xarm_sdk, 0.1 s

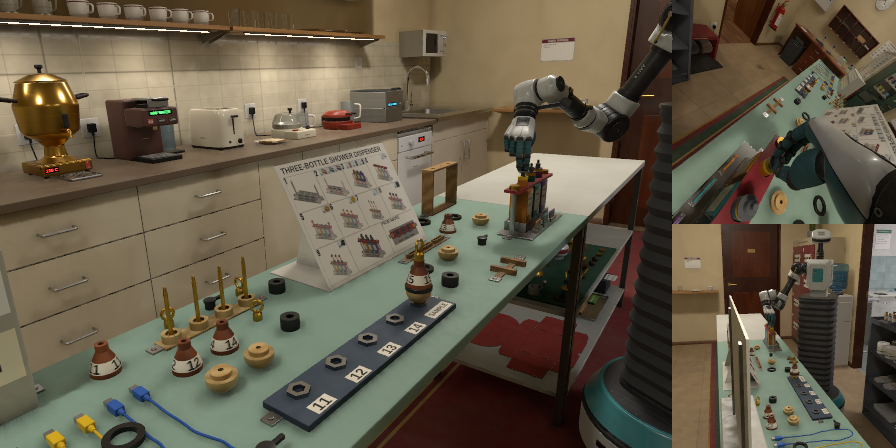R 465 -265 190, 3 3 -100, 76 65 4, 5, tips 15 36 124, 24 57 125, 6 56 126, -11 43 56, -22 42 51. Base. Camera 1457 830 459, -34 -89 -29, -93 37 -3
arm.set_servo_cartesian([465.2, -264.8, 190.1, 177.5, -0.1, 130.2])
arm.set_gripper_position(43)
arm.move_thumb(15.3, 36.5, 124.4)
arm.move_index(24.1, 56.7, 125.3)
arm.move_middle(6.1, 55.9, 125.8)
arm.move_ring(-10.6, 42.6, 55.9)
arm.move_little(-22.1, 41.7, 50.9)
base.move(0.0, 0.0, 0.0)

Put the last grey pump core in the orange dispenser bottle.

arm.set_servo_cartesian([465.2, -264.5, 177.6, 177.4, 0.0, 130.2])
arm.set_gripper_position(0)
arm.move_thumb(14.5, 49.5, 119.8)
arm.move_index(22.2, 50.9, 123.2)
arm.move_middle(5.4, 49.1, 122.9)
arm.move_ring(-10.8, 42.9, 55.6)
arm.move_little(-21.6, 41.6, 50.9)
